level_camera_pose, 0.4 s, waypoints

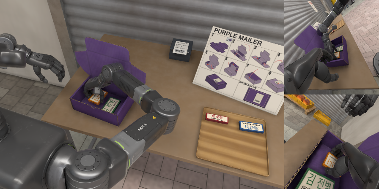R -218 833 741, 0 100 -1, -91 0 40, 51, tips 15 15 124, 21 80 125, 4 80 126, -12 79 122, -27 75 109. L -382 703 733, 18 98 -1, -98 18 1, 52, tips 15 -13 124, 21 -80 125, 4 -80 125, -12 -81 121, -28 -83 109. Base. Camera 1651, 0 74 68, 100 -1 0
R446708435500600499409500540051t500500500i500500500m500500500r500500500l500500500 L405676433518598499402518501052t500500500i500500500m500500500r500500500l500500500 B500500500

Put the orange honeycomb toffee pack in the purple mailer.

R446713435499600500409499541036t500522495i500488498m500492498r500496500
